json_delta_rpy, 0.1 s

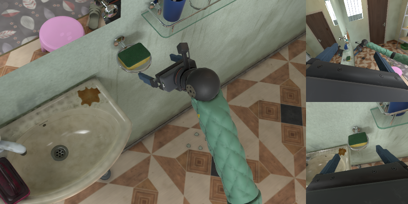R 867 -246 1141, 57 58 -59, 71 -70 0, 110. L 468 73 1485, 64 -77 -7, -72 -56 -42, 110. Camera 198 -238 2083, 50 -1 -87, 14 -99 9

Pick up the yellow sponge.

{"right": {"position": {"x": 13.2, "y": 11.8, "z": -9.4}, "rotation": {"roll": -0.9, "pitch": 0.9, "yaw": -0.1}}, "left": {"position": {"x": 0.0, "y": 0.1, "z": 0.0}}}
